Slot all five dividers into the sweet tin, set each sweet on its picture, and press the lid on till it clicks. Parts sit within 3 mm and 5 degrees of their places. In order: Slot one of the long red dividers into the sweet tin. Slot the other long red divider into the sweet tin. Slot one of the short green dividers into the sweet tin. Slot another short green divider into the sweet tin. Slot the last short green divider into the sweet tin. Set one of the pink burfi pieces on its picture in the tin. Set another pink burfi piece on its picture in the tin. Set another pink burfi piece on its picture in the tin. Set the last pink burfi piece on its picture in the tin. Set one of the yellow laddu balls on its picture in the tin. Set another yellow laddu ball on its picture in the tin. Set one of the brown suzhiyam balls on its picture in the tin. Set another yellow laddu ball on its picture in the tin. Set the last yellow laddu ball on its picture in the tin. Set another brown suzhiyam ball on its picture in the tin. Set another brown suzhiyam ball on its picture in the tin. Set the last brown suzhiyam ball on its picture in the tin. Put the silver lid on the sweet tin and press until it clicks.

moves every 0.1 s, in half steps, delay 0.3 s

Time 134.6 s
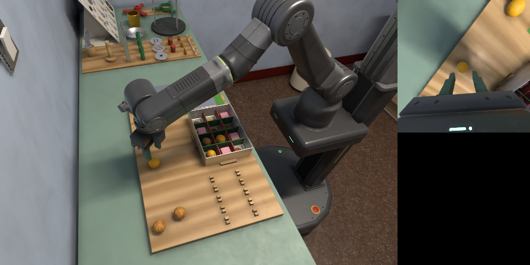C550 R466664367501600501549499587041e545563390

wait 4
R500510500
R500522498
R500532498498498500500
R500538498
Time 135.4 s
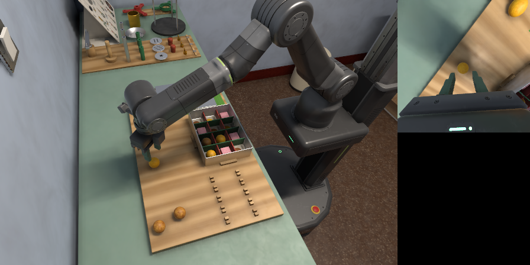C550 R466665367500600500549500587041e545563389

R502536500500500500500
R502524500
R502512502
hold
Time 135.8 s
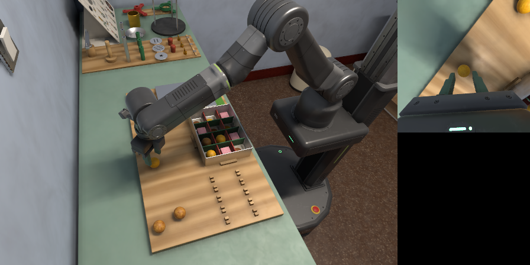C550 R466672366500600500548500588041e543566388

hold
R502498500500500500497
R502498500500500500496
hold
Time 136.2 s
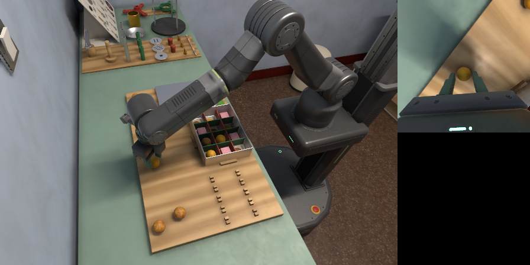C550 R466675366500600500548500588041e542568388

R502498502500500500497
hold
R500498502500500500497
hold
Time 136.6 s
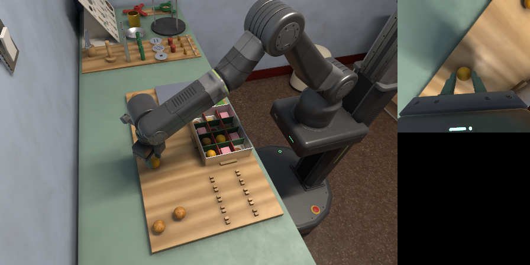C550 R466675366500600500548500588034e542568388

R502498500500500502497
R502498500
hold
hold
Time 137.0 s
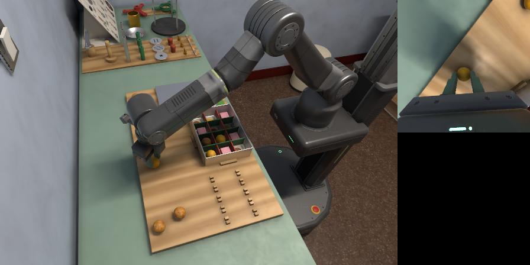C550 R466675367500600500548500588030e541568388

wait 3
R502482502
R506462504
R519438519
R536424538
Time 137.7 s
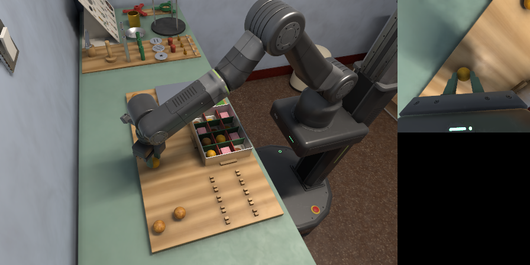C550 R466675366500600500548500588030e542568388

R555432559500498500500
R570452572
R578470580500498498500
R580482584500498498500
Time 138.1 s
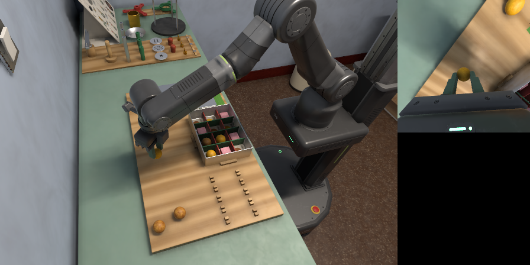C550 R469664370499600500548500588030e548559392

R582492585500498500500
R582498585500498500500
R582502585500496498500
R582504583
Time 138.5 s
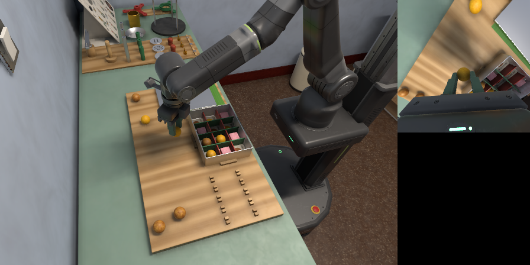C550 R485656387500600500547500588030e561545402

R580506580502498500500
R572512574
R551516553
R530518530
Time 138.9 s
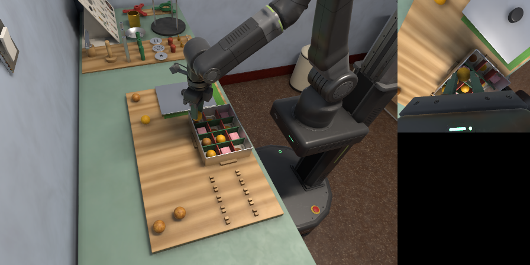C550 R503657405500600499545501589030e572537412

R513512513
hold
R500498500500498500500
hold
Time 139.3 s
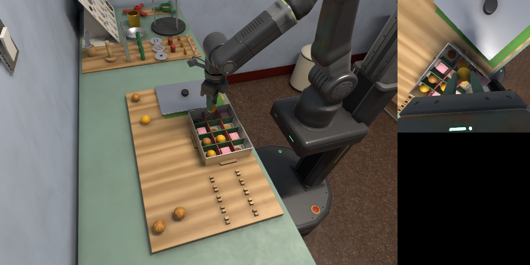C550 R514660417500600500544500590030e578534417

hold
hold
hold
hold
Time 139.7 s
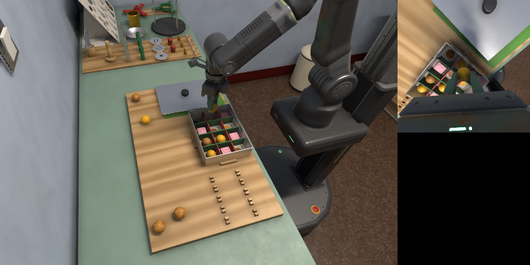C550 R515661418500600500543500590030e578534417

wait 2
R502510498500502500500
R502522496
R502532496
R502534500
R502534500
R502534500
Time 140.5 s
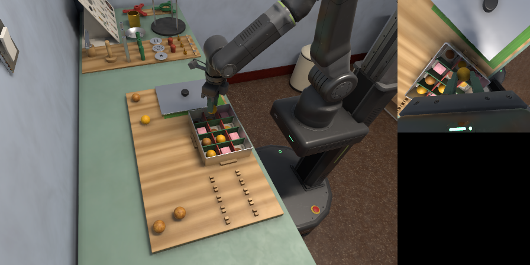C550 R515663417500600500544500590030e576535416

R502530500
R502524500
R502514500
hold
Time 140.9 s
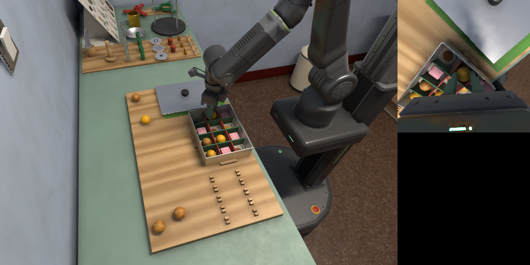C550 R515671417500600500544500590030e570538415

hold
R502500500500500500503
hold
hold
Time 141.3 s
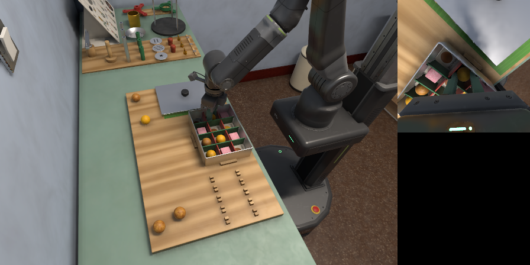C550 R515674417500600500544500590030e567539414

hold
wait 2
R502484500
R502466500
R502446500
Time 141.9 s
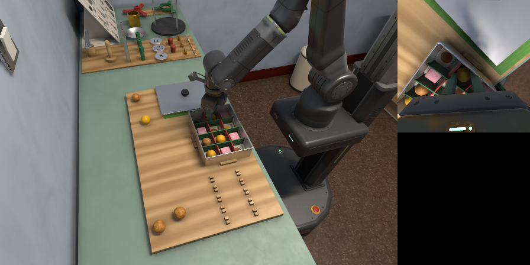C550 R515675417500600500544500590033e567539414

R498436502
R486444501
R468460498500502500508
R438476497
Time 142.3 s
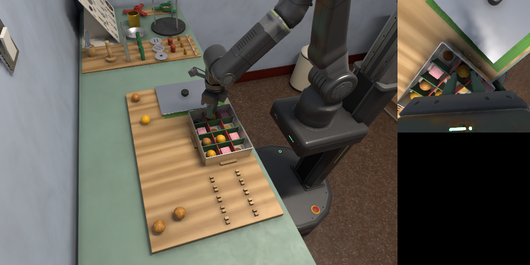C550 R515668417500600500544500590033e572537415

R410484497
R396492496500502500500
R394496496
R394498496500502500500
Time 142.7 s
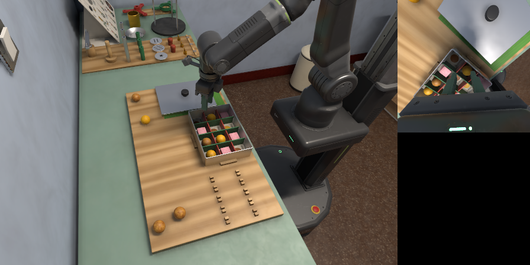C550 R507659417500600500545500589033e574536416

R394500496500504500500
R394502496
R396506496500502502500
R402516497500502502500
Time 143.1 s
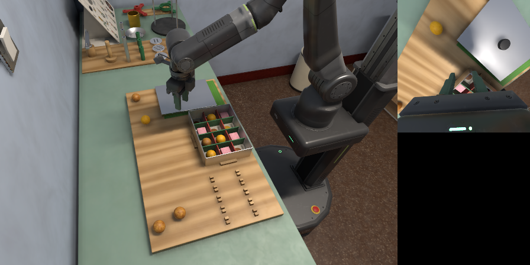C550 R484657416501600500546500589041e559544415

R414526495500502502500
R444528497
R474526499
R494514500
